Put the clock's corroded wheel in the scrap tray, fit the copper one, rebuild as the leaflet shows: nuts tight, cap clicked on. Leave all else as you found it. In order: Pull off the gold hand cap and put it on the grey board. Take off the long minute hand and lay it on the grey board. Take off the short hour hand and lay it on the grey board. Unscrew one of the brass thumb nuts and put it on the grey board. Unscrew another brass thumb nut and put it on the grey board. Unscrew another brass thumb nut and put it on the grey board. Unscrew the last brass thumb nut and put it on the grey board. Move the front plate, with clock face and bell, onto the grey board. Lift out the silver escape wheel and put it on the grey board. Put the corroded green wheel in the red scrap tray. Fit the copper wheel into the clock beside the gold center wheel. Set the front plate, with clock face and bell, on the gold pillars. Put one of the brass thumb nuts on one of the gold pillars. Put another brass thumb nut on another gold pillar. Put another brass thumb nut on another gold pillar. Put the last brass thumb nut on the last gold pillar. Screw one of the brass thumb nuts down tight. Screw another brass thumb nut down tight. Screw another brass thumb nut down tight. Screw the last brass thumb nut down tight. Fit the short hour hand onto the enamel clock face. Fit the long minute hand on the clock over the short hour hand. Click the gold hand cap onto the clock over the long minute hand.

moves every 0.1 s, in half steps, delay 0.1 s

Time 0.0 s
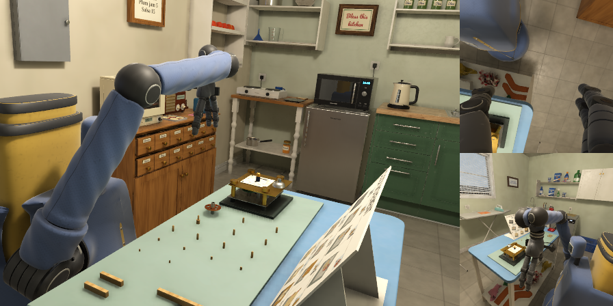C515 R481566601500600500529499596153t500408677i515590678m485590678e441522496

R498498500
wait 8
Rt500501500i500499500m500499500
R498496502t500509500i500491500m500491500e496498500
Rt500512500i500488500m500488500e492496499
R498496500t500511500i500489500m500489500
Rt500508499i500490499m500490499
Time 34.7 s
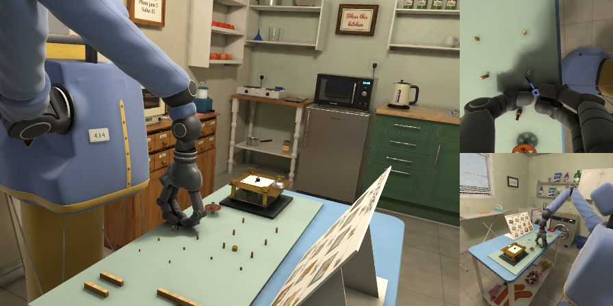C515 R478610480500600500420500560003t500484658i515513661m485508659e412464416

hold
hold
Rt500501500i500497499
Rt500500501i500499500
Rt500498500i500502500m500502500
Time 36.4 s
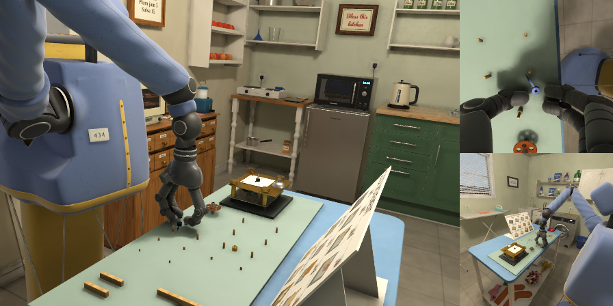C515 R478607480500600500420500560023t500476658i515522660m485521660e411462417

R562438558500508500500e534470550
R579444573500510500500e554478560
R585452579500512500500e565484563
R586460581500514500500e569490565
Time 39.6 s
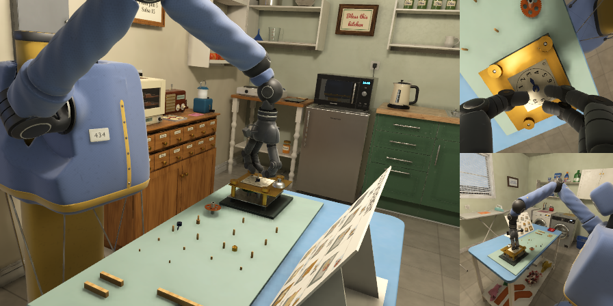C515 R533589530500600500446500584023t500477658i515522660m485521660e454460463

R500520500
R498510501
hold
R499498503
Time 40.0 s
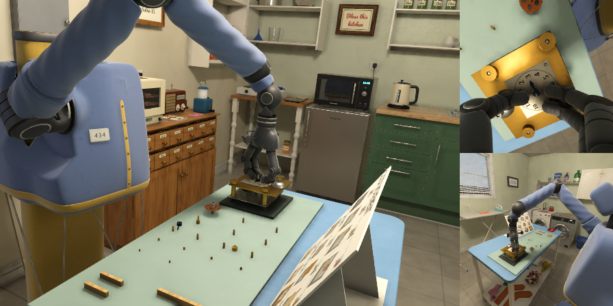C515 R533592530500600500446500584023t500477658i515522660m485521660e455461463

Rt500504500i500496500m500496500
Rt500505500i500495500
Ri500495500m500496500
Rt500504500i500495500m500496500
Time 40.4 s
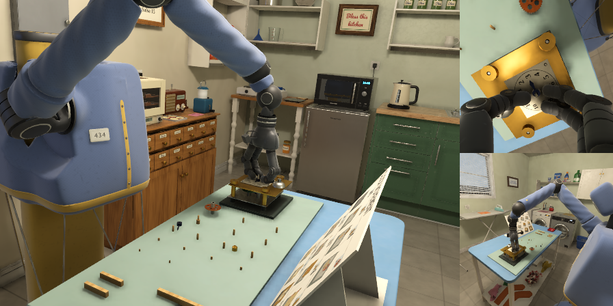C515 R533592530500600500446500584016t500480658i515518660m485518660e455461463

Ri500495500m500496500
Rt500503500i500495500m500496500
Rt500503500i500495500m500496500
Rt500504500i500499500m500496500
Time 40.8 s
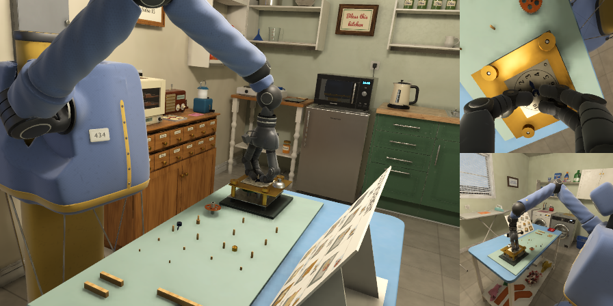C515 R533592530500600500446500584007t500484659i515513661m485513660e455461463

Rt500499500m500496500
Rm500496500
Rt500500499i500499499m500499500
Rt500503499i500497499
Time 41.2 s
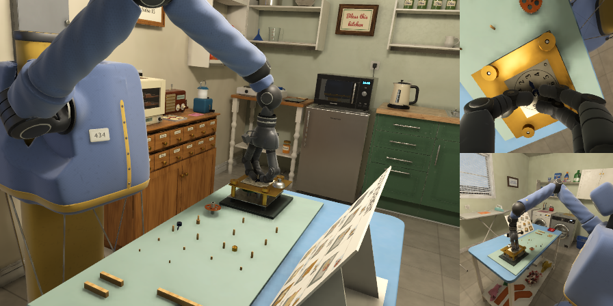C515 R533592530500600500446500584005t500483659i515513661m485509660e455461463

hold
hold
R499488503
R499476503
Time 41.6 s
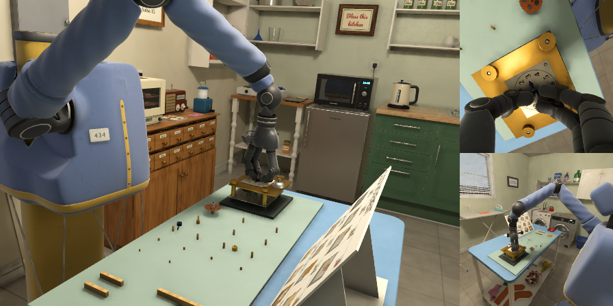C515 R533592530500600500446500584004t500485659i515513661m485510660e455461463

R499466503
R498464501
R495468489
R487478472500498500500
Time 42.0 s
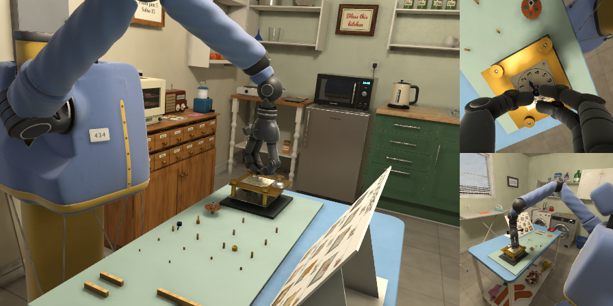C515 R533585529500600500446500584004t500485659i515513661m485510660e452459463

R477494448500494500500e470490464
R468506426500490500500e462494451
R461516409500488500500e457500435
R459524401500486500500e454506430
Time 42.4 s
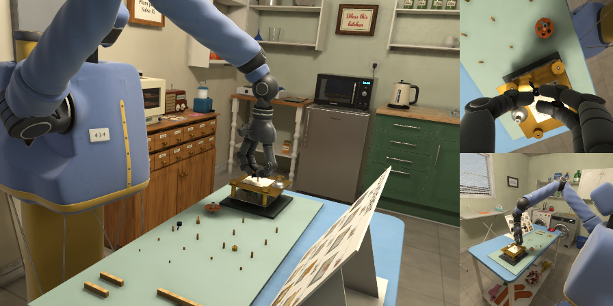C515 R526586513500600500441500581004t500485659i515513661m485510660e442456451

R457530397501484502500t500503499i500496498m500499499e455508432
R457534397499482503500e454510434
R455536398498480501500e455512436
R457538402498480501500e456516441
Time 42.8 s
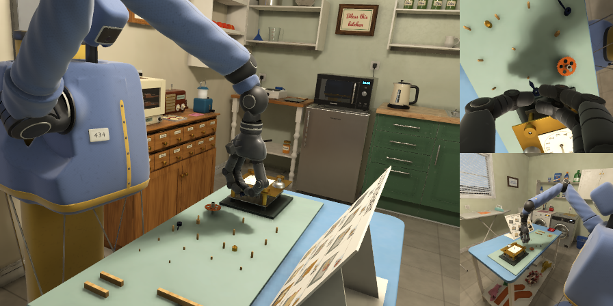C515 R517593490500600501430499572004t500485659i515513661m485509659e432458437

R460540407500482500500t500503498m500499500e458518444
R462542413500484500500e463524445
R468538426497488499500e473544434
R475536442497490499500e482552438
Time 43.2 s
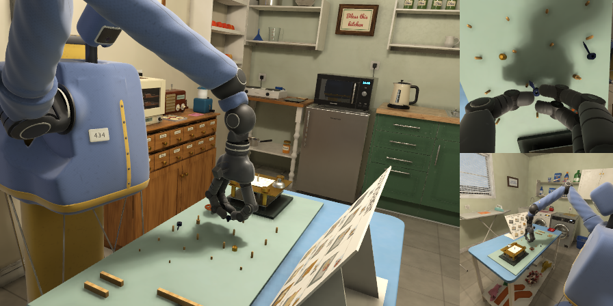C515 R509602471500600501422500563003t500485659i515513661m485508659e423464423

R484534463
R490528480498496501500
R496520493
R499516498
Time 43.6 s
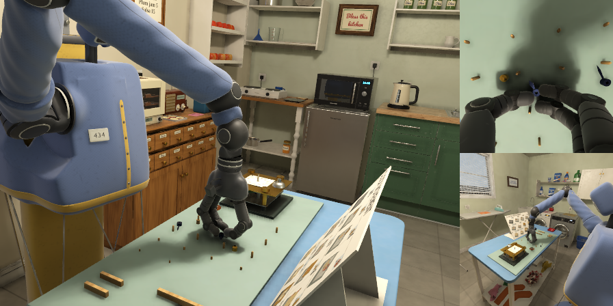C515 R507609465500600500420499560003t500485659i515513661m485508659e422469418

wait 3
Rt500502499i500498499
Rt500500501i500499500
Rt500498500i500502500m500502500
Rt500497500i500503500m500503500
R499500503t500495500i500505500m500505500
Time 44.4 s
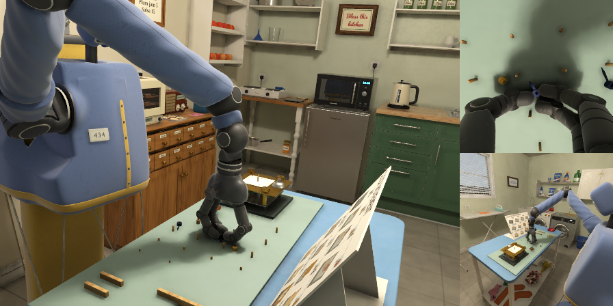C515 R507610464500600500420500560005t500484659i515514661m485509659e423470418

Rt500491500i500509500m500511500
Rt500491500i500509500m500510501
Rt500492501i500508500m500508501
Rt500495501i500505500
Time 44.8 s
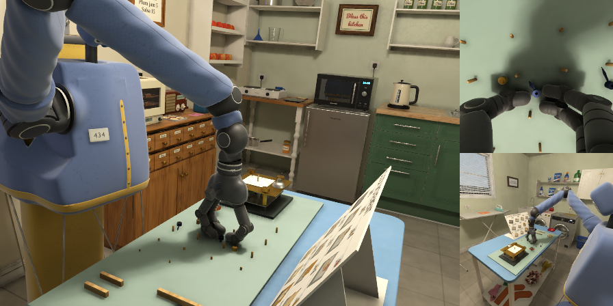C515 R507611464500600500420500560022t500476658i515522660m485519659e423470418

hold
R499494503i500501500
R499484503i500498500
R499466503t500502500i500499500
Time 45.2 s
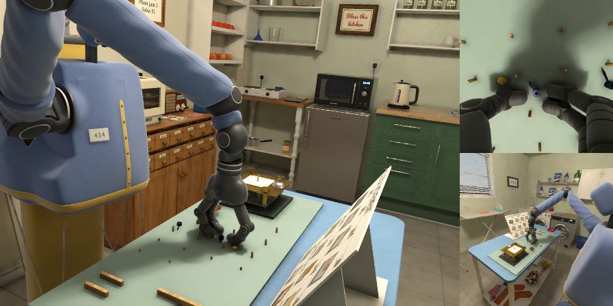C515 R507610465500600500420500560028t500473659i515525660m485521660e423470418

R499446503t500505499i500499500m500498500
R501444502t500502499m500499500e478472509
R499456503t500503499i500498500
R499476503500500500500t500501500m500501500
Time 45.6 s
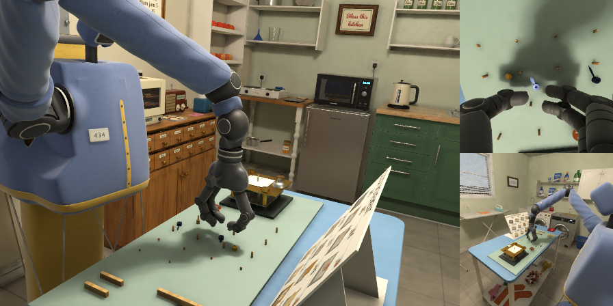C515 R507601464500600500420500560024t500476658i515524660m485520660e418465419

R501490502t500501500i500499500m500500499
Ri500499500m500501500
hold
Rt500500501
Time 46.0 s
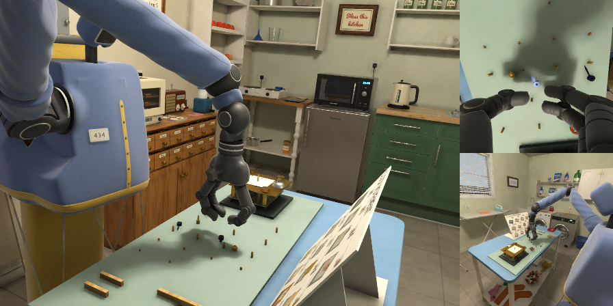C515 R507598464500600500420500560022t500477658i515522660m485521659e417464420

Rt500496503i500504503m500505503
Rt500478512i500525513m500526513
Rt500446515i500557515m500562514
Rt500419499i500576503m500580502
Rt500429488i500563493m500564492
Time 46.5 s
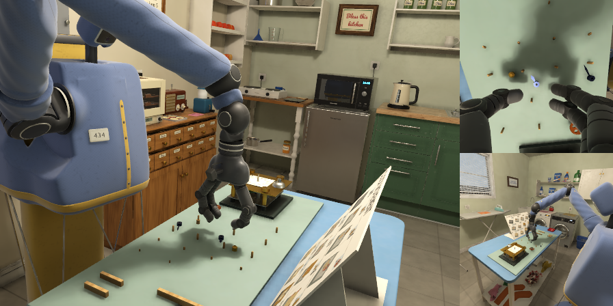C515 R507598464500600500420500560095t500442674i515559676m485561676e417464420

Rt500455483i500544485m500539487
Ri500523489m500519490
Ri500512493m500511493
Rm500506496
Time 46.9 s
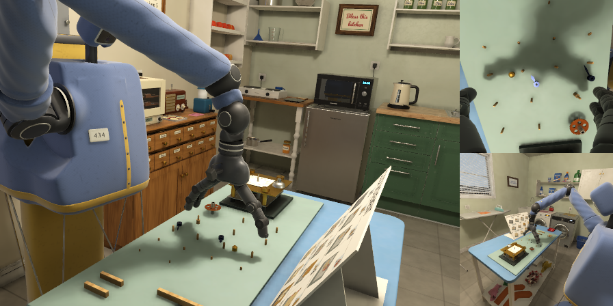C515 R507598464500600500420500560153t500383658i515615662m485614663e417464420

R500492504500502500500t500508508i500490506m500491506
R502484506500504500500t500511510i500488508m500487509
R505476511500508500500t500512510i500488508m500488508
R510472520498512501500t500514510i500490507m500491506
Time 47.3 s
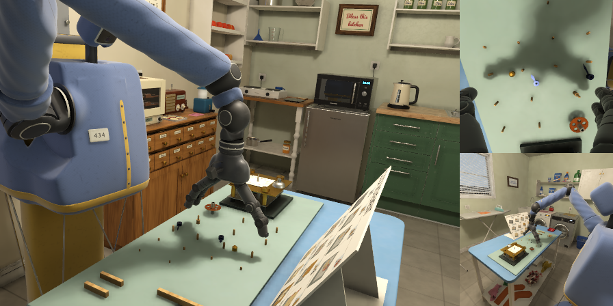C515 R507597465500600500421500561153t500388663i515610665m485610666e417463420

R513472525498518501500t500513509i500487509m500486509
R517474527500522500500t500512508i500487508m500487508
R516478525500528500500t500512505i500487506m500487506e514498510
R516480525500534500500t500511502i500486503m500487503e515498512
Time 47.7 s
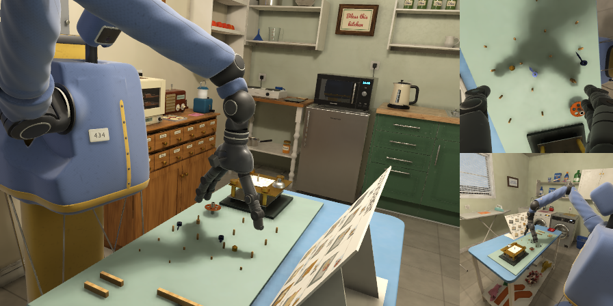C515 R510591469500600500429500571153t500403674i515597675m485596675e419461423

R516480530499540498500t500508501i500489502m500489502
R516480530500544500500t500502500i500487500m500487500
R518482529500550500500i500488500m500488500
R518482529500556500500t500505500i500489500m500489500
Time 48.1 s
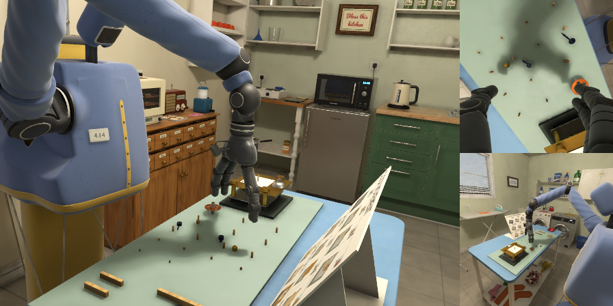C515 R513588475500600500453500588145t500414677i515581678m485581678e422461425

R516484530500560500500t500511500i500489500m500488500e524510508
R516486530498564501500t500511500i500488500m500488500e525508510
R519484530498568501500t500510500i500489500m500489500e526512507
R519484530500568500500t500509500i500488500m500488500e525516506
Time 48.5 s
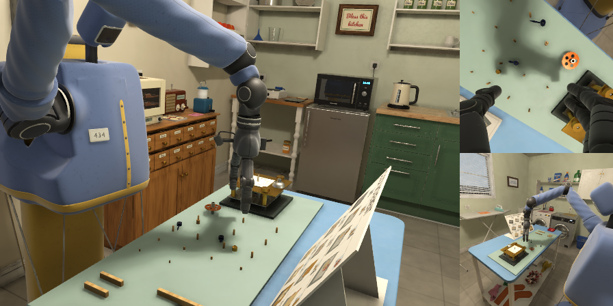C515 R518584482500600500503500600118t500424677i515564678m485564678e428463428

R519486530499568498500t500509500i500488500m500488500e524516504
R516488530499568498500t500509499i500488500m500488500e525518506
R517486532500570500500t500510500i500488500m500488500e526518507
R517486532500570500500t500510500i500488500m500488500e529518508
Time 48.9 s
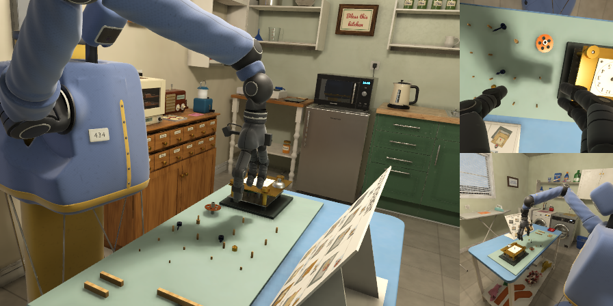C515 R522581488500600500553500585093t500435677i515551678m485550678e433466429

R520488532500566500500t500511500i500488500m500488500e530516510
R520490532500564500500t500511500i500488500m500488500e524498523
R517490532500558500500t500510500i500488500m500488500e517484534
R517488532499552498500t500511500i500488500m500488500e519492526
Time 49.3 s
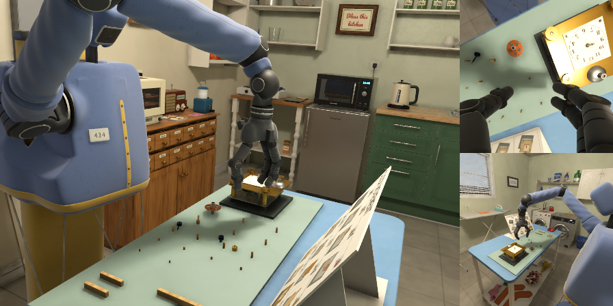C515 R526579494500600500587500549066t500448677i515537678m485536678e438465434

R519490533499546498500t500512500i500495500m500495500e525508517
R520492532500542500500t500512500i500495500m500495500e527514513
R519496530500536500500t500512500i500497500m500497500e527514516
R520496532500530500500t500513500
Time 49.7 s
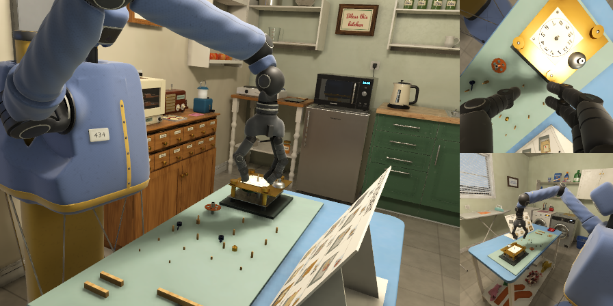C515 R530578500500600500599500517044t500462677i515528678m485528678e443467439

R519498533500526500500t500504499i500495499m500495499
R517504532500520500500t500513495i500488496m500488496
R514510526499514498500t500504499i500497499m500498499
R509512518499508498500t500513497i500493498m500493498
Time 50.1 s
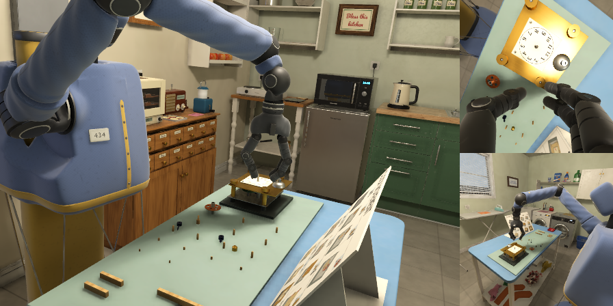C515 R534579507499600500600501499023t500474675i515520676m485520676e449469442

R504510510500504500500t500497502i500507502m500507502
Rt500496502i500506502
hold
hold
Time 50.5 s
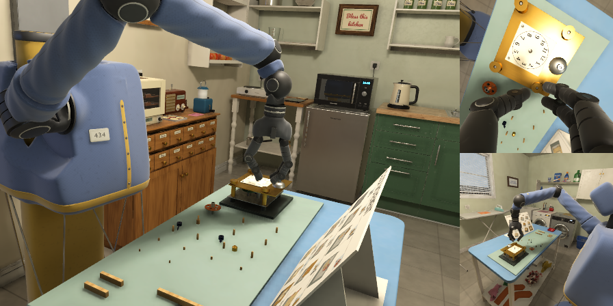C515 R535581508500600500600500496027t500474676i515524678m485524677e450470443

hold
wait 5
R499506503499502498500
R498516501
R498522501
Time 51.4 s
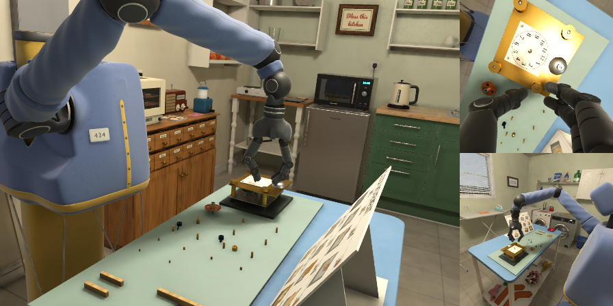C515 R535582508500600500600500495030t500473676i515525678m485525678e450472442

R499524503e507512496
R499520503
R499514503
R499506503
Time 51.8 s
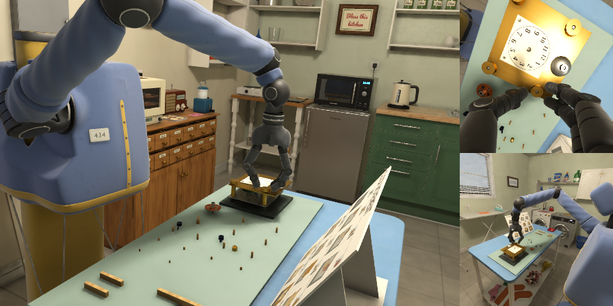C515 R535587508500600500600500495030t500473676i515525678m485525678e451473442

R499502503
R499498503t500504500i500496500m500496500
Rt500505500i500495500
Ri500495500m500496500
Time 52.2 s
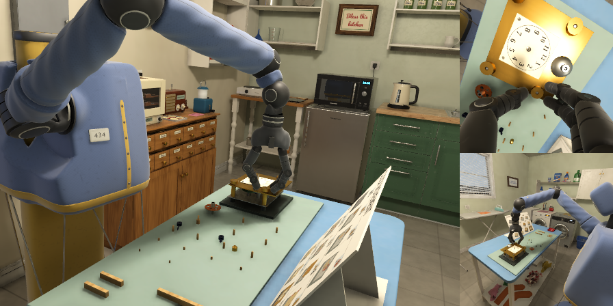C515 R535587508500600500600500495027t500475677i515524678m485524678e452474441

Rt500505500i500495500m500496500
Rt500505500i500495500m500496500
Rt500505500i500495500m500496500
Rt500499500i500495500m500496500
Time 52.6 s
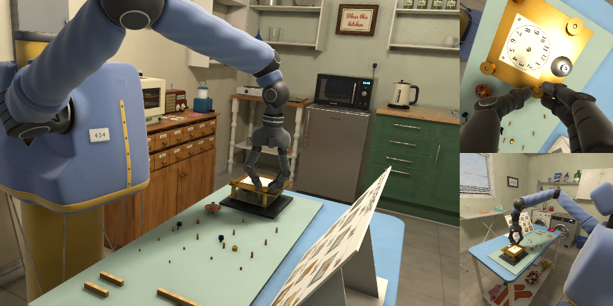C515 R535587508500600500600500495015t500480677i515517678m485519678e451474441

Rt500499500i500495500m500496500
Ri500500499m500496501
Ri500500499m500495500
Rt500501500i500498500m500499500
Rt500504498i500495499m500498498
Rt500507498i500493499m500497498
Ri500494498m500496498
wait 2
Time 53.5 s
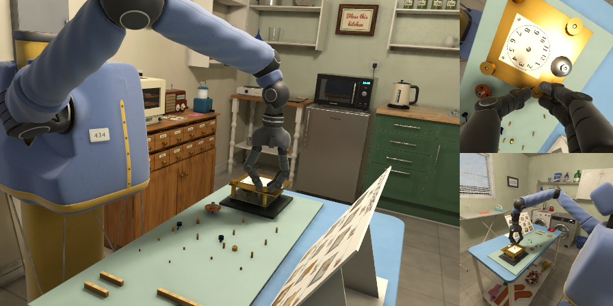C515 R535587508500600500600500495011t500481676i515514678m485515678e451474441

R499498503500458500500
R498500501500416500500e493480511
R498500501500402500500i500494498
R500498500501402502500t500504498i500495498m500498499e491472520
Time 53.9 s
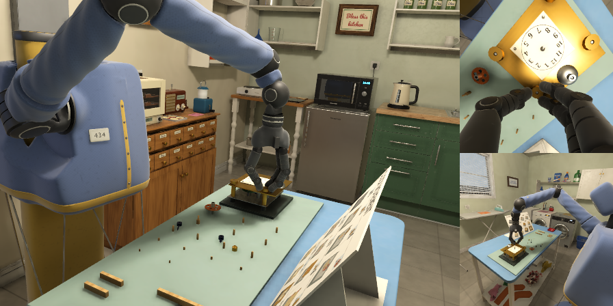C515 R535587508501600500590499543011t500481677i515514678m485514677e450470444

R500500500501400502500
R501500502500402500500e491472523
R501500502502400499500
R501500502502400499500t500504499e491472527
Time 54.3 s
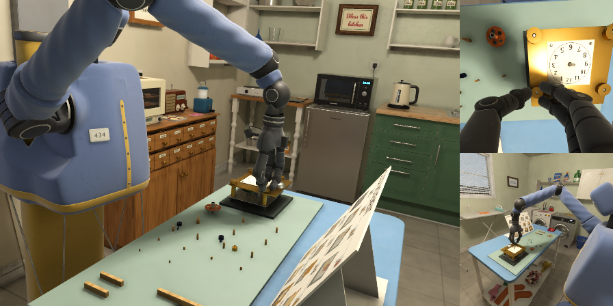C515 R536587508500600501537499593011t500481676i515514678m485514677e448463449

R501500502500402500500
R501500502500400500500e495470534
R501500502500398500500
R499500503500396500500e494470535
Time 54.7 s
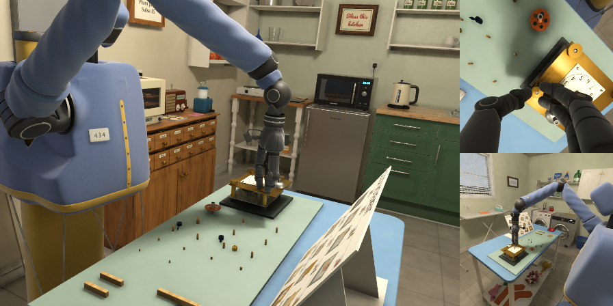C515 R536587507500600501473499596011t500481676i515514678m485514677e446458454

R499500503502398499500
R500500504502396499500e493472542
R500500504500396500500
R500500504500396500500
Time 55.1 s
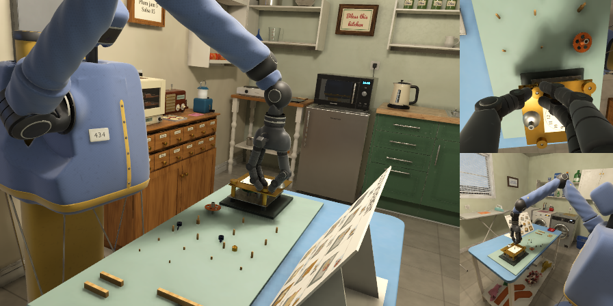C515 R536587508499600500409499541011t500481676i515514678m485514677e444449465

R500500504500398500500e495476545
R499500503502398499500
R499500506502396499500e493476549
R498502504502392499500
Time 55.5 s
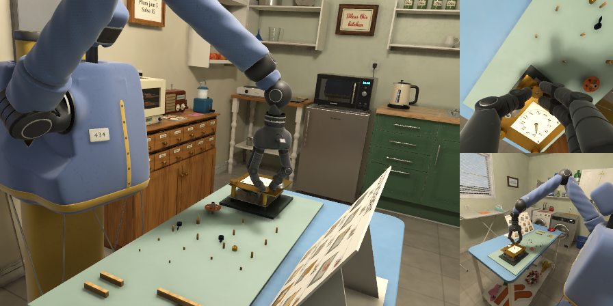C515 R536587508499600500407499464011t500481676i515514678m485514677e442443476

R499500506500392500500e495478555
R498500504500392500500
R498502504502392499500e497482556
R498502504503392501500
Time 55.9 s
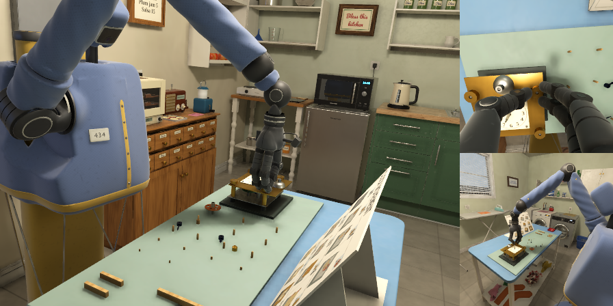C515 R536587508500600499461499408011t500481676i515514678m485514677e439438488

R498502504501390502500
R497502502500392500500m500498500
R497502502502396499500t500502499i500498499m500499500
R497502502502400499500t500499500i500501500m500501500e501498528
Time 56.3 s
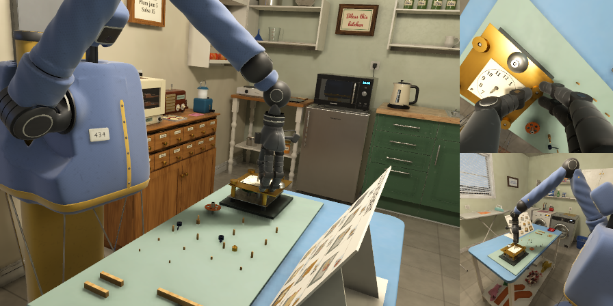C515 R536587508500600499540499408011t500481676i515514678m485514677e438435500

R497502502500416500500t500498500i500502500m500502500e503502505
R497498502t500497500i500503500m500503500
R499496503500508500500t500496500i500503500m500505500e505512452
R500494504500558500500t500495500i500508500m500508500e509522414
